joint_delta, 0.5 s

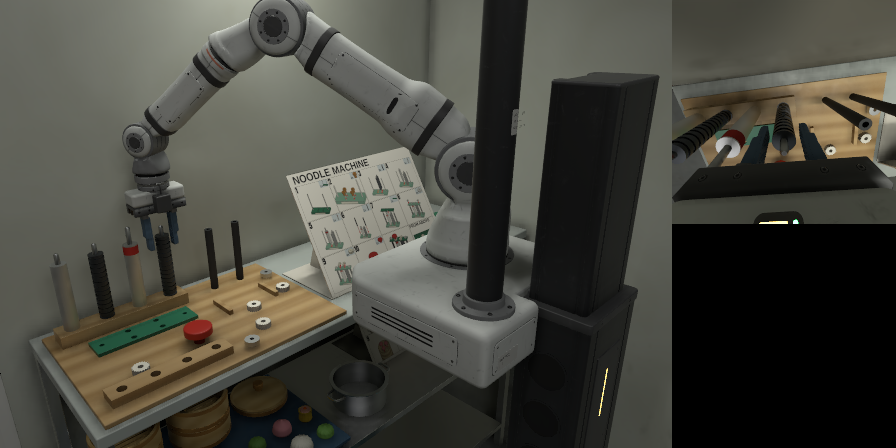R joints -32 49 80 -1 51 35, 603 334 161, 0 -1 -100, -4 -100 1, 42. Torso joints 589. Base. Camera -465 773 594, 70 -62 -35, -67 -74 -3

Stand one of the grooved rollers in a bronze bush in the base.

R500501499500500500462 B500500500
